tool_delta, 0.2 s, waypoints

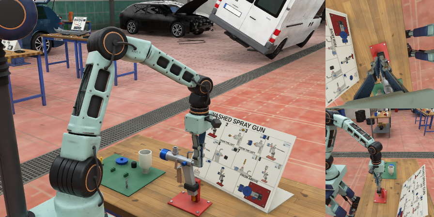R 125 554 1100, 1 100 -1, -60 -1 -80, 3. Base. Camera 743, 0 31 95, 100 0 0

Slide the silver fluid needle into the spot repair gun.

R500499499500500501518
